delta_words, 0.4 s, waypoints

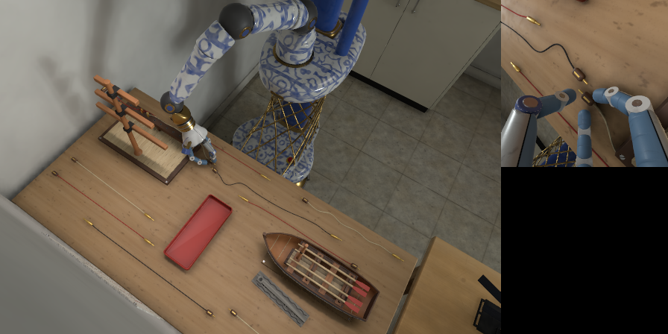R -87 1125 628, 46 82 -34, -66 57 48, 26, tips 0 -21 147, 18 10 146, -18 10 147. Base. Camera 1152, 5 88 47, 100 -6 0

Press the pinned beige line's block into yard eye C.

R left 30 up 55 away 23t500500500i501500500m500500499
